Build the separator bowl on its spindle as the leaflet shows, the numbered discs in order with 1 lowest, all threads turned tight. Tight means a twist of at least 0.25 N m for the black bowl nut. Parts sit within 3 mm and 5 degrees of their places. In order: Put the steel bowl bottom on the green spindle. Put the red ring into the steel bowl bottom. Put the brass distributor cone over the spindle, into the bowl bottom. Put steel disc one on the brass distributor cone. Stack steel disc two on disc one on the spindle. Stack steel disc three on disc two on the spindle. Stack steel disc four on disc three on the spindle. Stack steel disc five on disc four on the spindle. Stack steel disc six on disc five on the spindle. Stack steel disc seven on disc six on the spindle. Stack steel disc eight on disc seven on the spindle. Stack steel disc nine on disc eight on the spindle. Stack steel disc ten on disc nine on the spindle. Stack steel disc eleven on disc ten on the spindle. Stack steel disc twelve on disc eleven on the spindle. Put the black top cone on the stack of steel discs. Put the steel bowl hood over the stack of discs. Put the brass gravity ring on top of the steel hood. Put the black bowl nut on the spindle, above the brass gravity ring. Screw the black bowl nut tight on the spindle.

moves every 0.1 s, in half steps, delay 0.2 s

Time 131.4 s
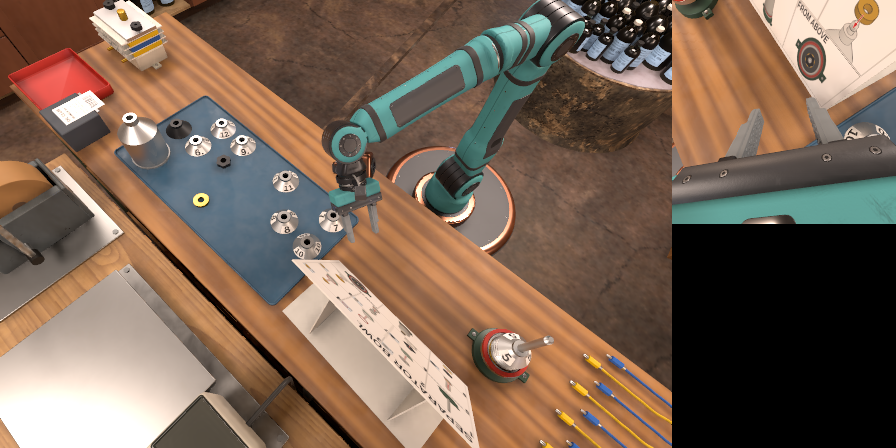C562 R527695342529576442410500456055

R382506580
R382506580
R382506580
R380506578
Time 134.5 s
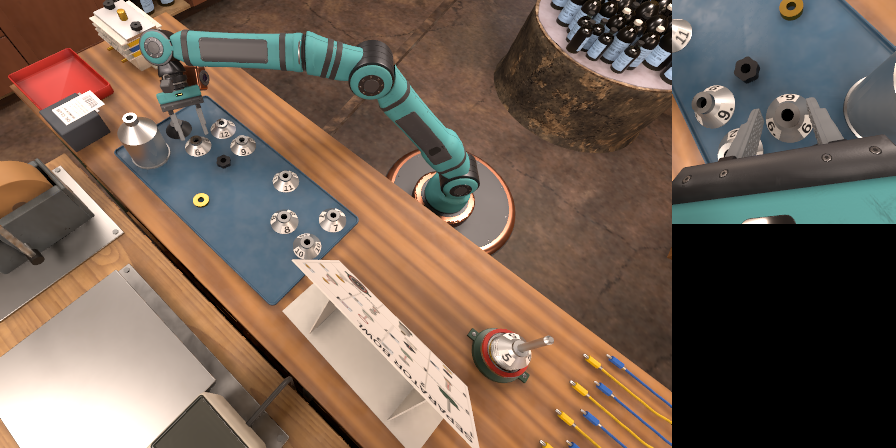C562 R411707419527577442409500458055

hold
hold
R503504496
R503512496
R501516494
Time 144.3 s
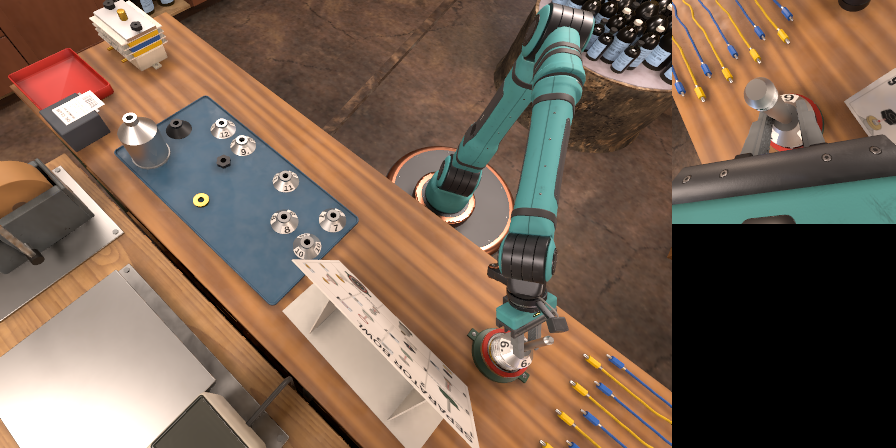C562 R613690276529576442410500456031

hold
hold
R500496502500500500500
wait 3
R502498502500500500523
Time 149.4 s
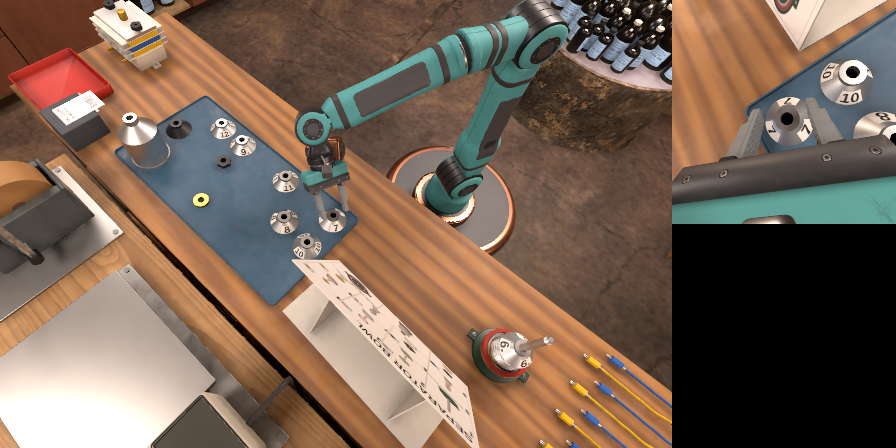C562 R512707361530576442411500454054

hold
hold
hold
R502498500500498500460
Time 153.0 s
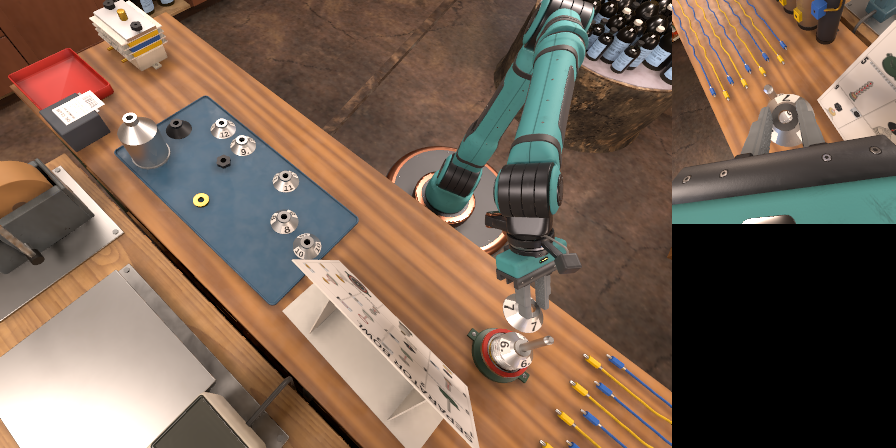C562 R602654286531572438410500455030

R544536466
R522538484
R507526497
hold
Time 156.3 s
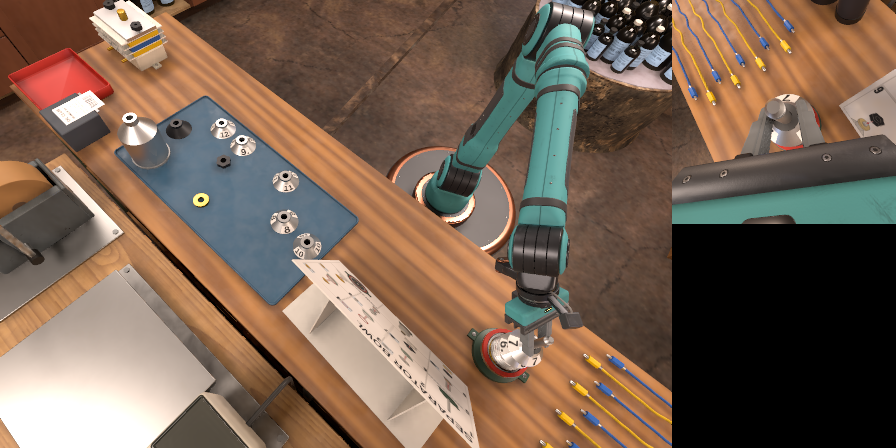C562 R613683276529576442411500455030

R501504504
hold
R502500502
hold
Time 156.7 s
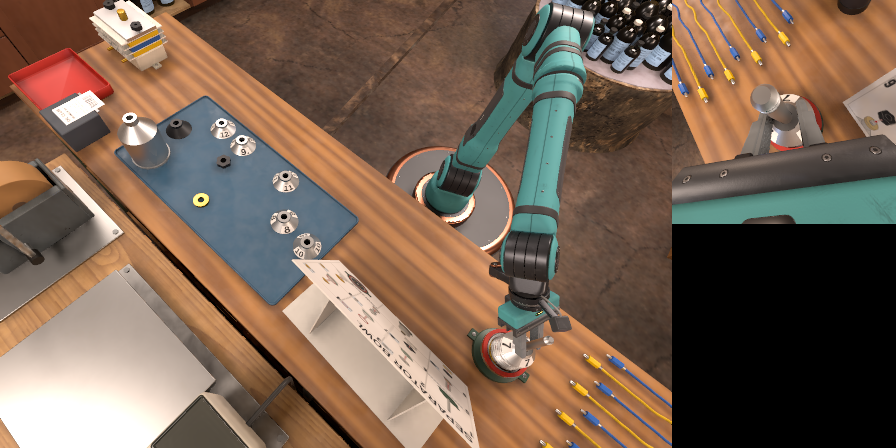C562 R613688276529576442410500455030

hold
R502496502500500500500
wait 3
R500498502498500500524
hold
hold
R501496504500500500500
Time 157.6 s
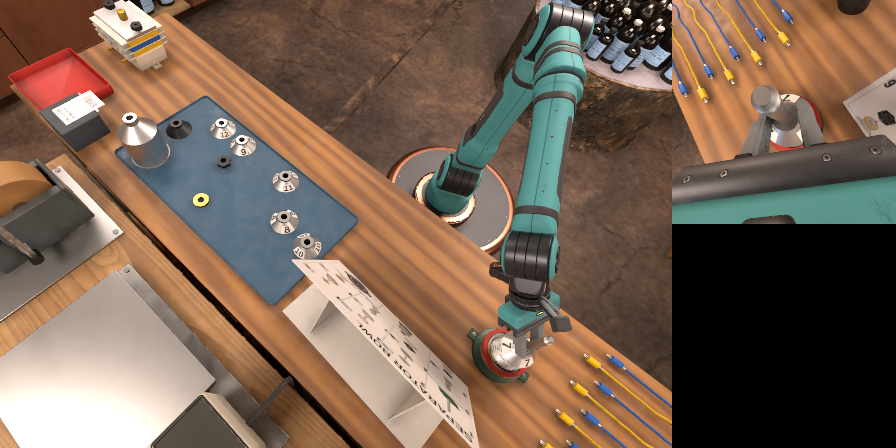C562 R613688276529576442410500455041

R498496512
R488494532
R471492558
R449490586
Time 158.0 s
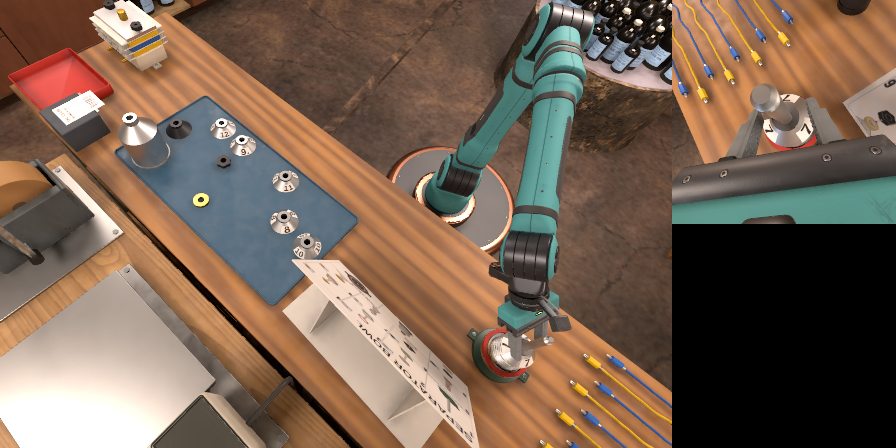C562 R613688276529576442410500456054

R428492600
R413498606
R402506599
R396510596
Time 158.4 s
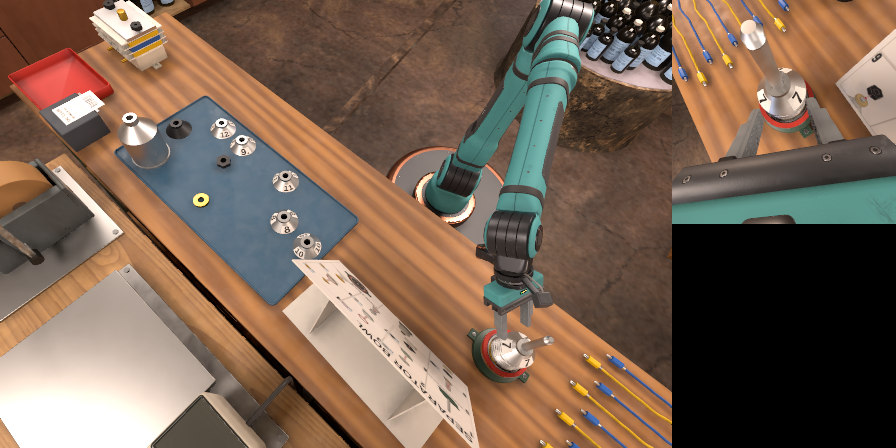C562 R606687288529576442410500455054

R394512594
R392512593
R392512593
R392514593
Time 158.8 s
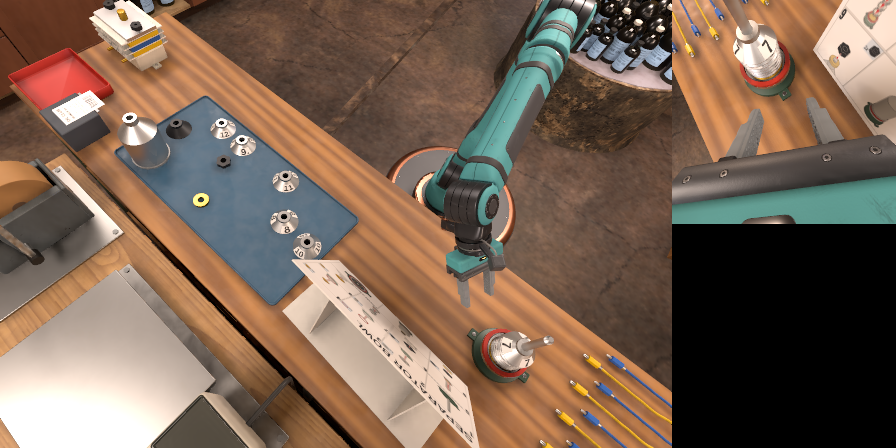C562 R589689304529576442411500455054

R392512593
R393512591
R389512588
R386512584
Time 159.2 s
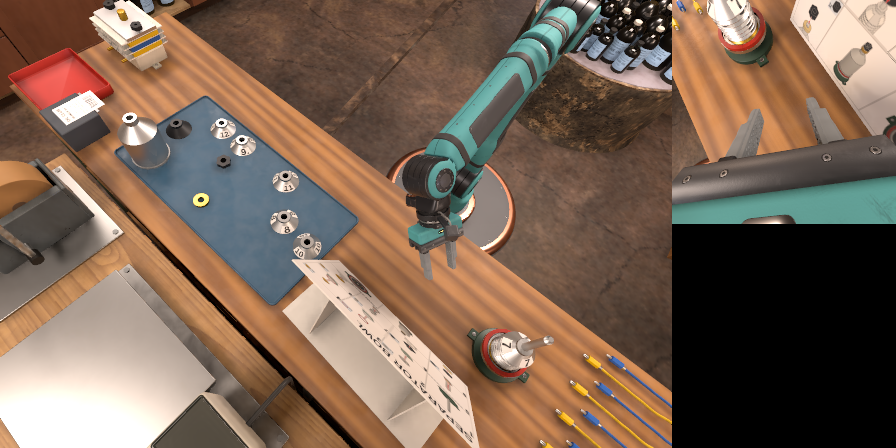C562 R570691320529576441411500455054

R381514577
R377514568
R372512559502502502500
R368514552
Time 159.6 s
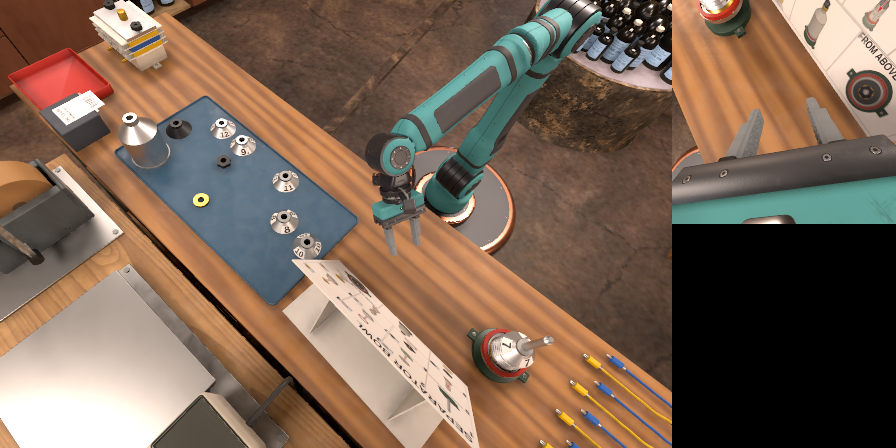C562 R551693334529576441411500455054

R365512545
R364514544
R364514542
R366512542
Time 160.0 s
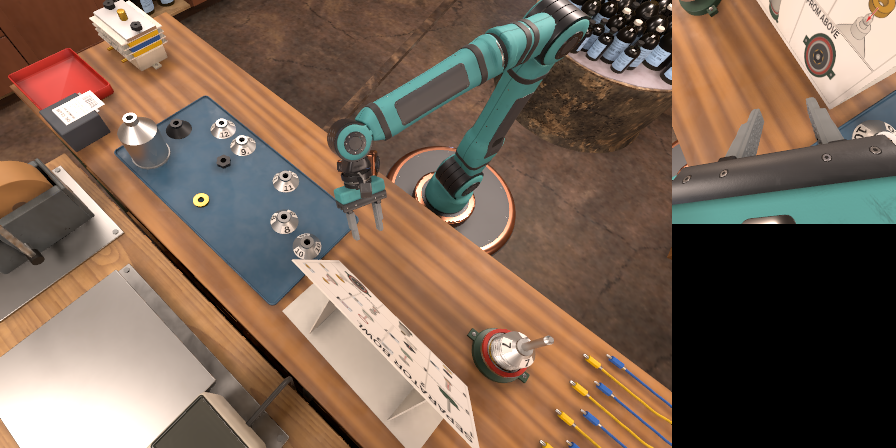C562 R529696343529576442410500456054

R367512541
R366512541
R369514539
R377520538
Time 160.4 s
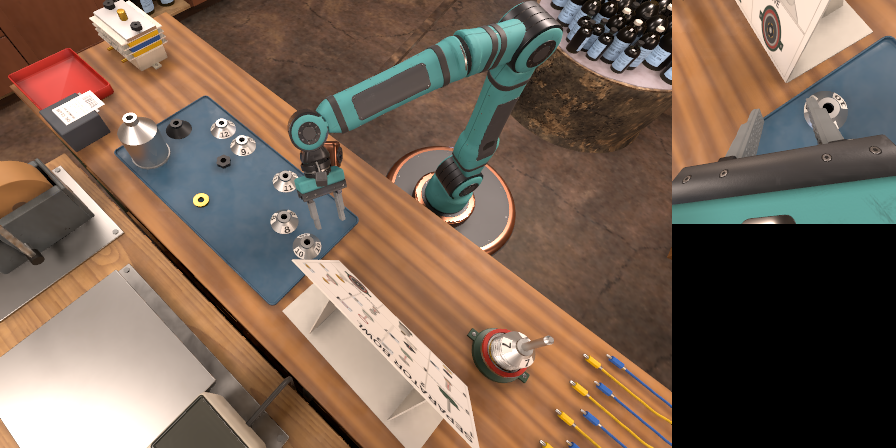C562 R506698351528576442410500456054

R396528534
R429536523
R461534513
R487522504
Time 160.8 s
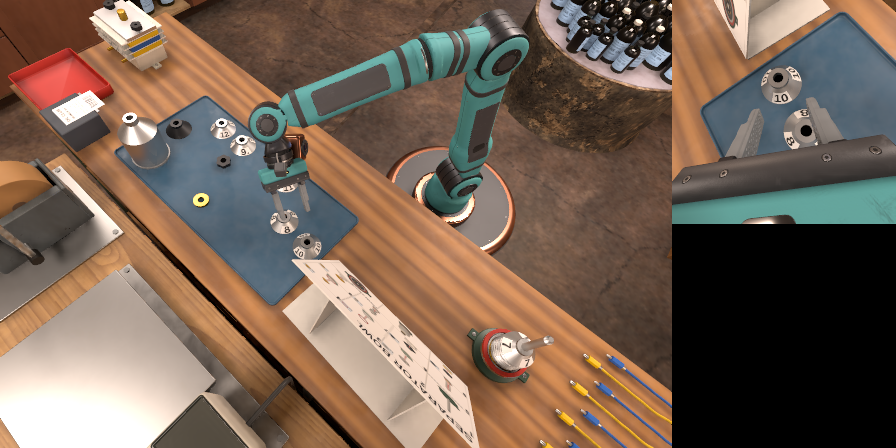C562 R485701357529576442410500456054

R498508502
hold
hold
hold
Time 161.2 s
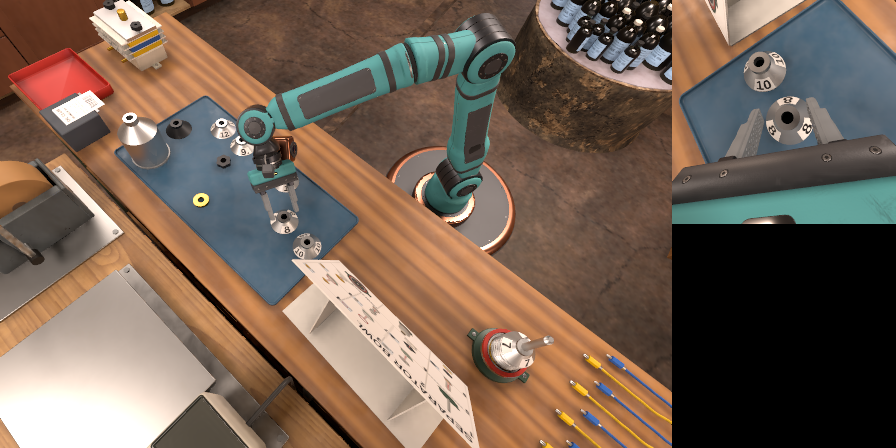C562 R479706359528576442410500456054

hold
hold
R505498497
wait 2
R502498498
hold
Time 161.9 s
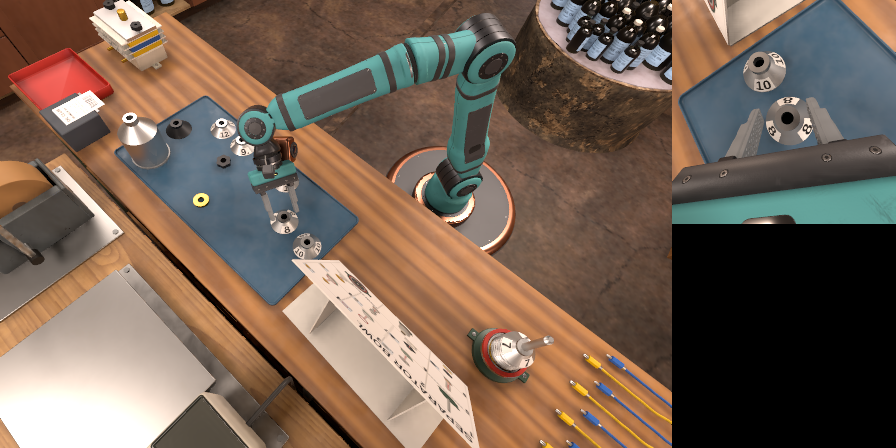C562 R480706358528576442410500456054

hold
R502506500
R502516500
R500522500
R500520500
R502512500
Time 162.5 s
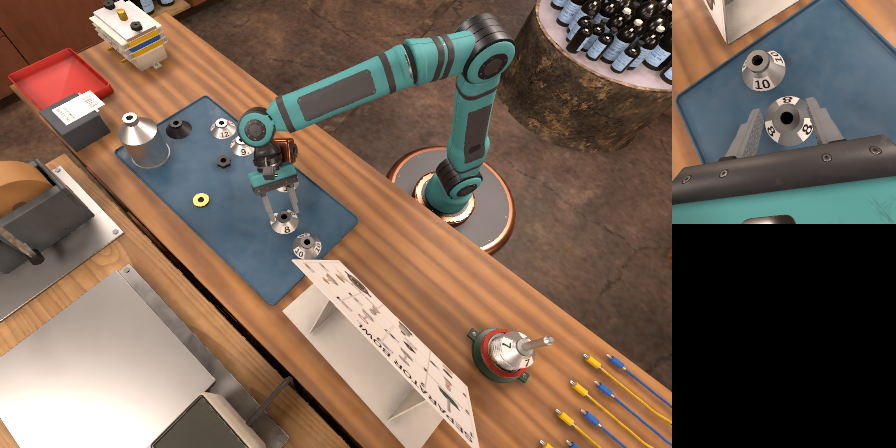C562 R480708358528576442410500456054

hold
hold
R502498500502500500460
R502498500500500500460
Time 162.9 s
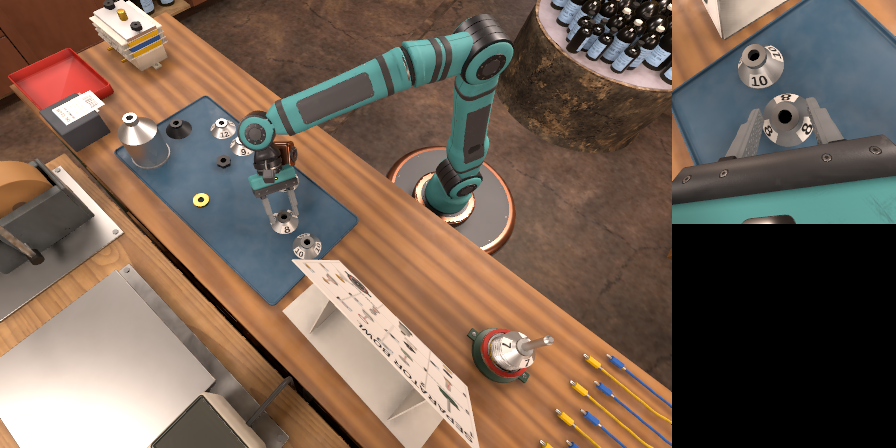C562 R479711358528576442410500456054

R502498498500500500460
R502498498500500500466
R502494498
R504474499
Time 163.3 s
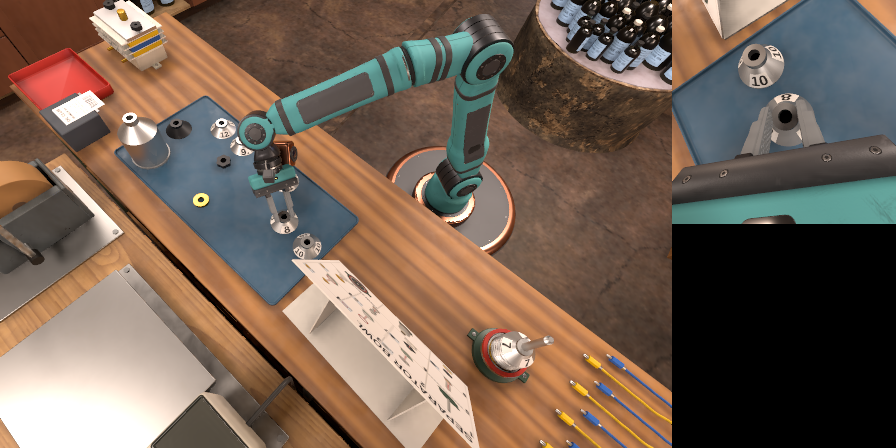C562 R479711358528576442410500456030

R508448499
R530420503
R554408504
R589418504498500500500
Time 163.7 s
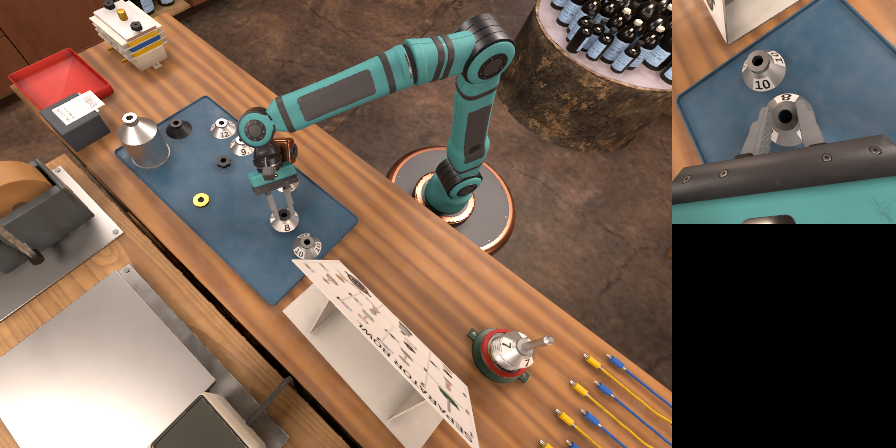C562 R480706358528576442410500456030

R614434500
R626450488
R628456476498500498500
R623458457
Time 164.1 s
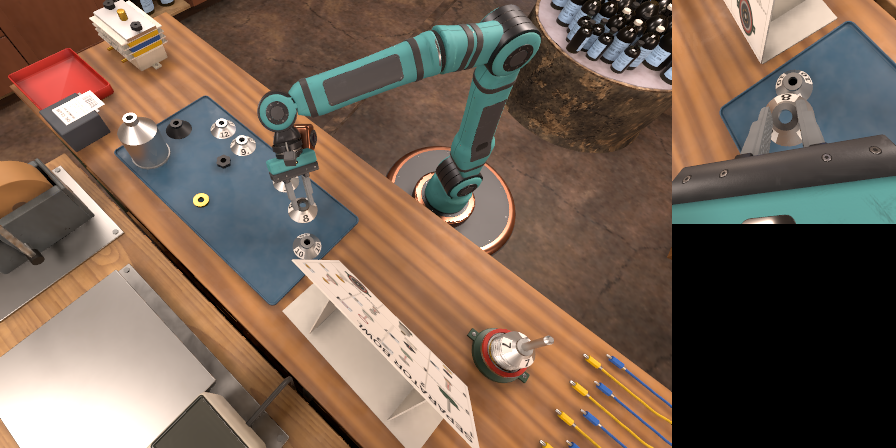C562 R495693359528576441410500456030

R618456441
R612456429496498499500
R609456424
R606456420
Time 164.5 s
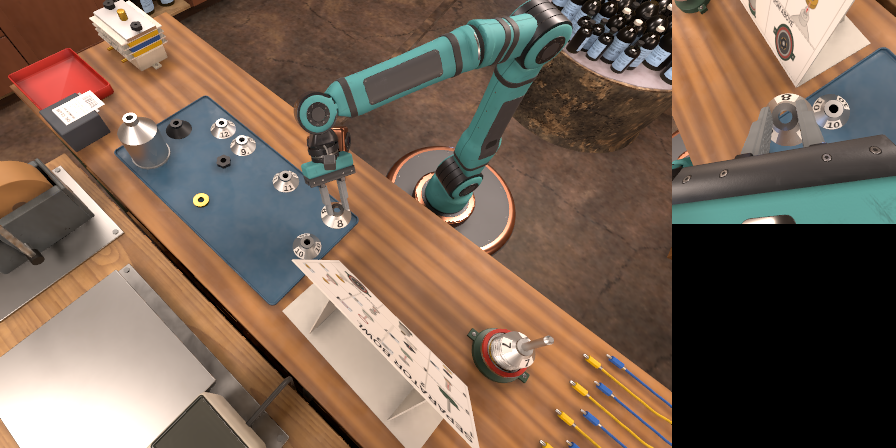C562 R515686351529576441410500456030

R605454418496500497500
R603454417
R605456418
R605456418
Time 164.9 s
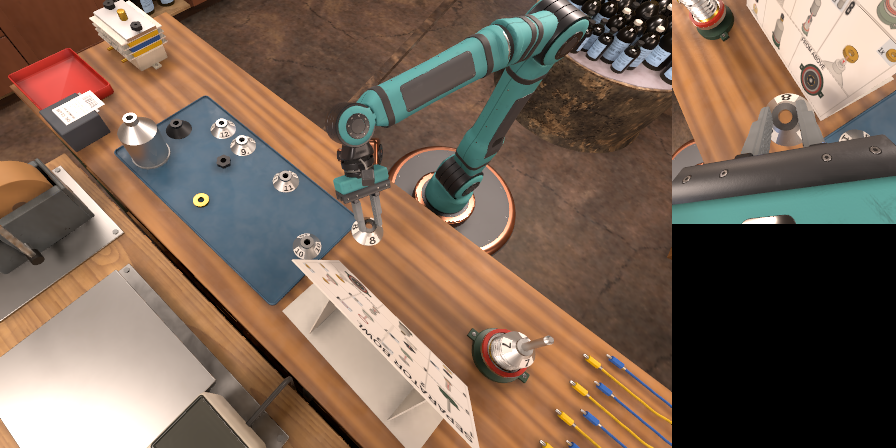C562 R533679337529574440410500456030

R605454418496498499500
R603454418
R603454418
R604454416496500497500
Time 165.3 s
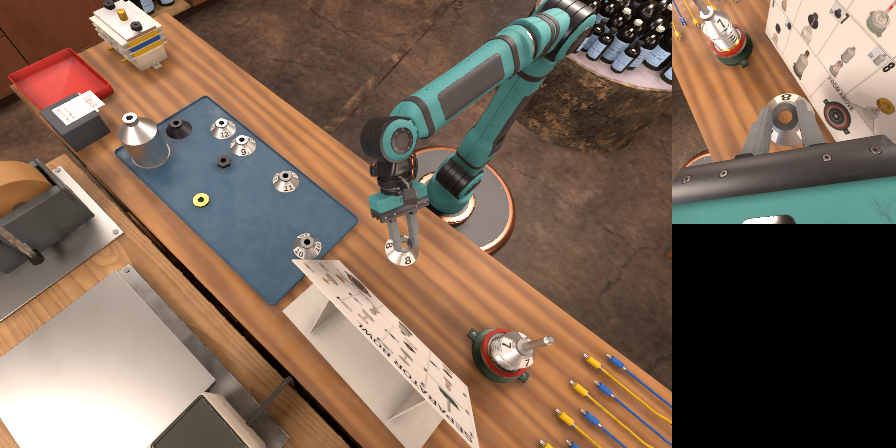C562 R551672323530574439410500456030

R604454416
R604456417496500497500
R604456419
R604454419496498499500
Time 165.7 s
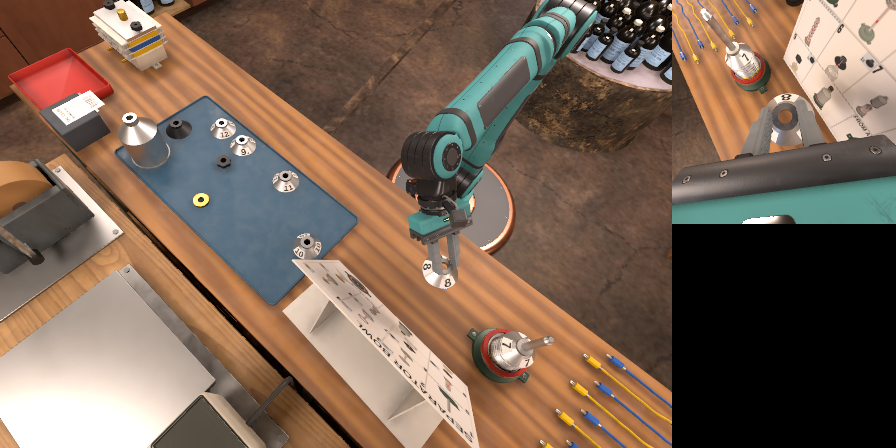C562 R568665309530573439410500456030

R603456417
R605460417
R609466418496500497500
R612472423
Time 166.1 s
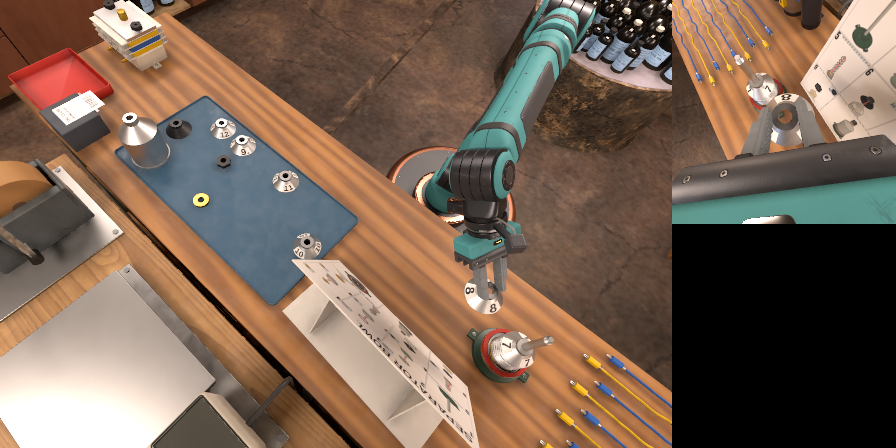C562 R586658295531572438410500456030

R613484427
R599502437
R578520449
R549534469
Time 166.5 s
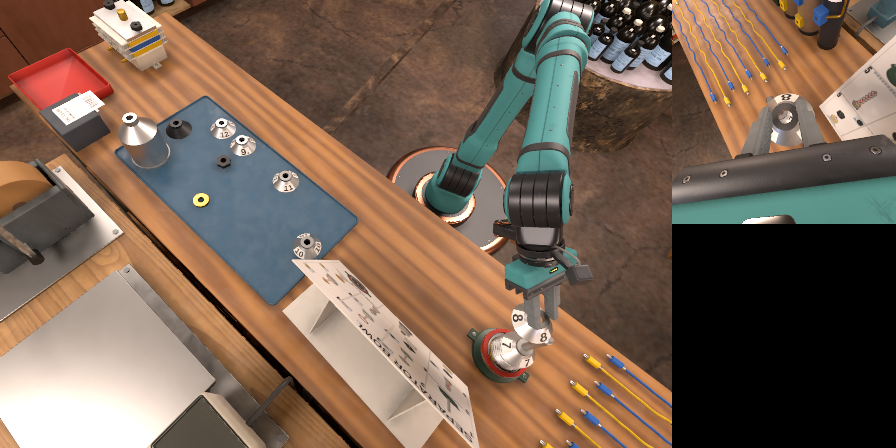C562 R605654281531571437410500456030

R525538487
R509528498
hold
hold
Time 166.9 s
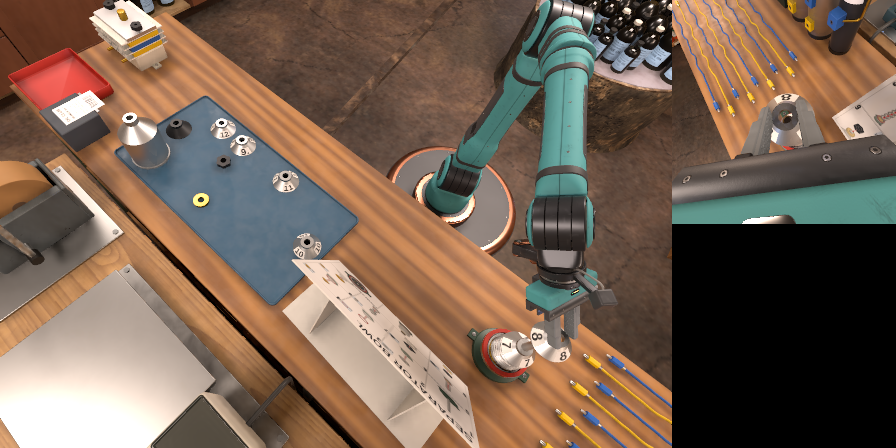C562 R613660276532571437410500456030

hold
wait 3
R499496506
hold
hold
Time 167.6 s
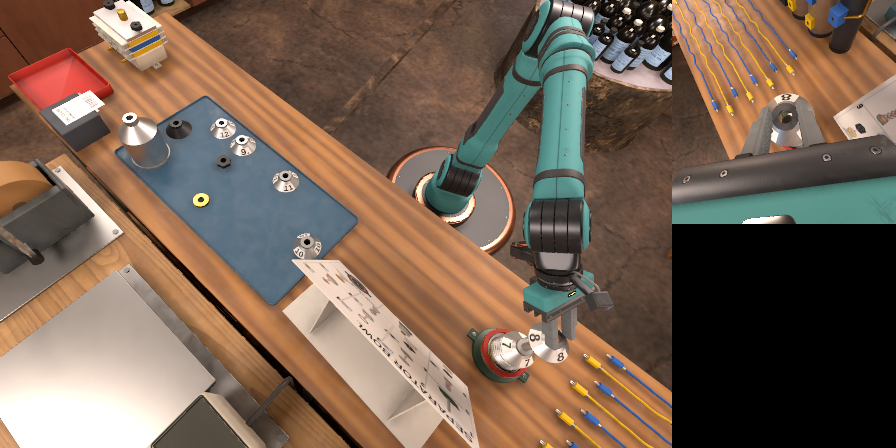C562 R613661276532571437410500456030

hold
hold
R502506502
R502514502
R501520504
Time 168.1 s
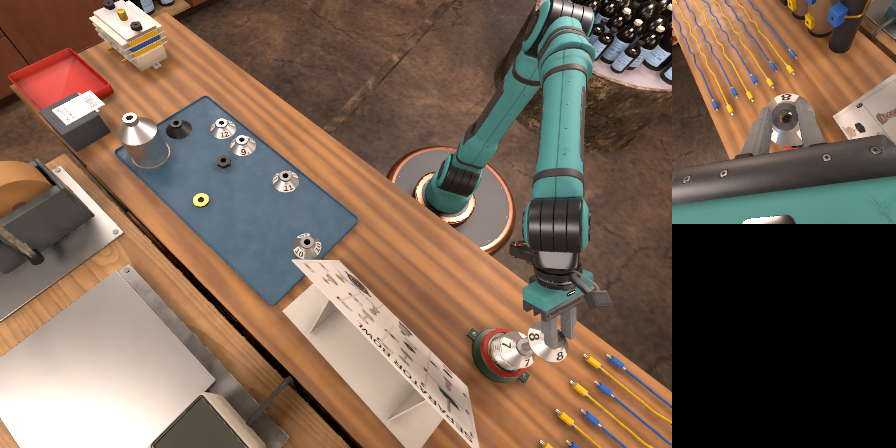C562 R613661276532571437410500456030

R501520506
R500522508
R501520506
hold
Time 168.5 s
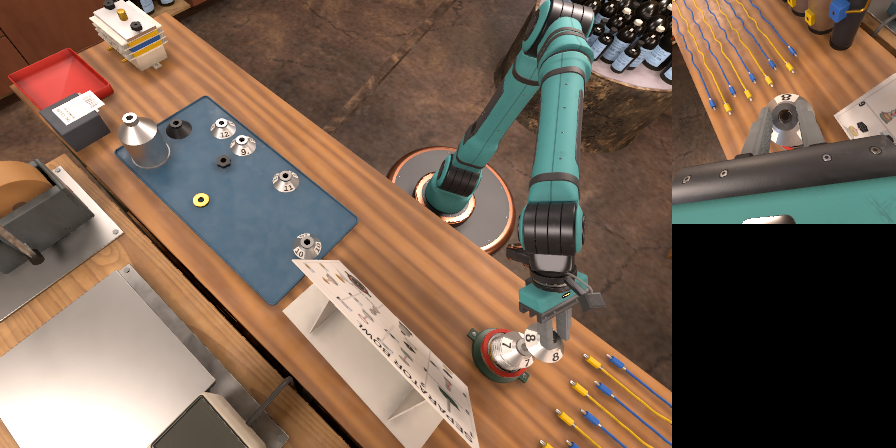C562 R613665276532571437410500456030

R499504506
hold
hold
R501514504507500506500
R502532502513500507500
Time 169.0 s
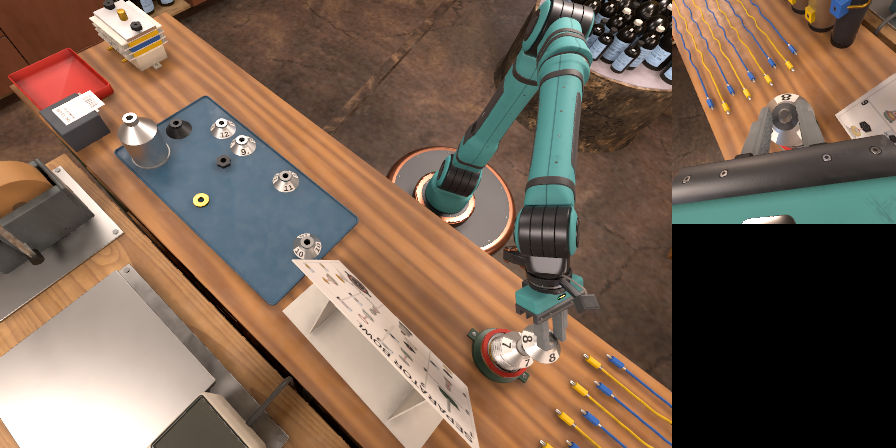C562 R613667276532571437410500456030

R502554500515500507500
R502566500
R502572500506500503500
R502566502
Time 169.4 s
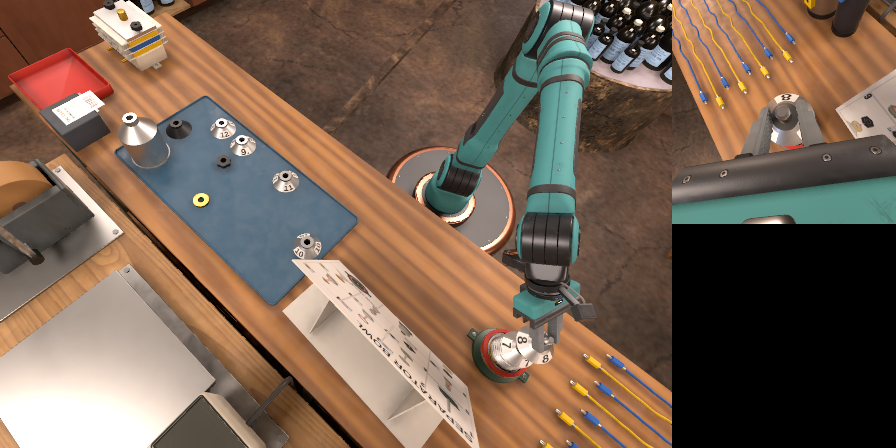C562 R613674276529575441410500456030

R501550504
R501532504
R501516504
hold
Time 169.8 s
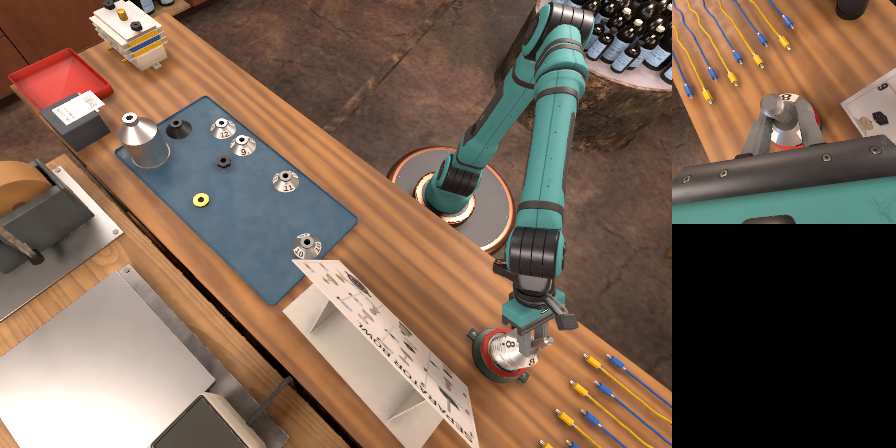C562 R613685276529577442410500456030

hold
R502496502500500500500
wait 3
R500498502500500500524
hold
hold
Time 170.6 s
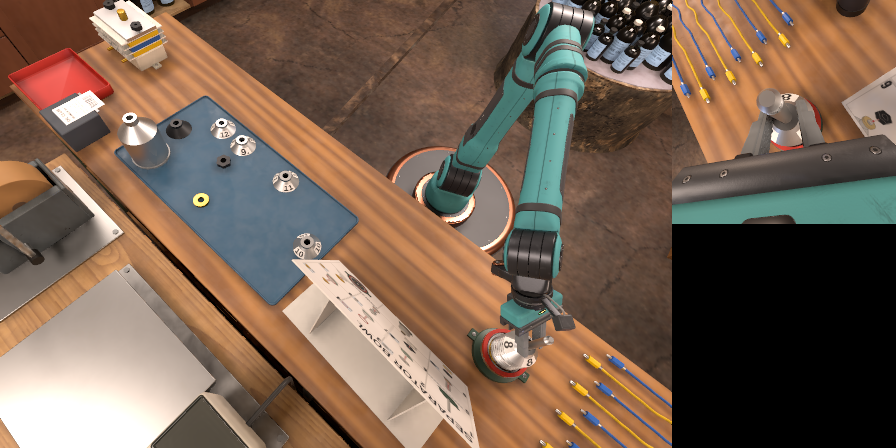C562 R613686276528576442410500456030

hold
R501496504
R492494521
R480492545
R456490573
